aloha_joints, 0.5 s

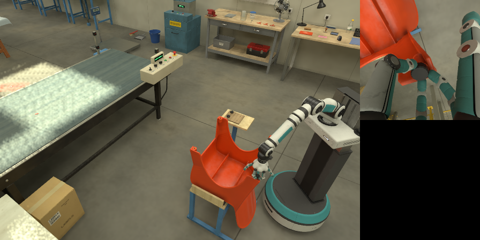R joints -17 59 66 0 54 -39, 711 202 487, 1 0 -100, 56 83 1, 28, tips 0 -22 146, 100 -33 140, 15 16 146, -9 20 146, -89 -29 145. Torso joints 805. Base. Camera 1503 1125 1840, -20 -76 -62, -97 25 0
[-0.300, 1.033, 1.151, 0.001, 0.947, -0.679, 0.17, 0.000, -0.022, 0.146, 0.100, -0.033, 0.140, 0.015, 0.016, 0.146, -0.009, 0.020, 0.146, -0.089, -0.029, 0.145, 0.805, 0.000, 0.000, 0.000]

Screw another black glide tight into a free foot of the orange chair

[-0.300, 1.037, 1.146, -0.001, 0.952, -0.634, 0.08, 0.001, -0.004, 0.136, 0.100, -0.033, 0.140, 0.000, 0.007, 0.138, -0.007, -0.003, 0.135, -0.089, -0.029, 0.145, 0.805, 0.000, 0.000, 0.000]
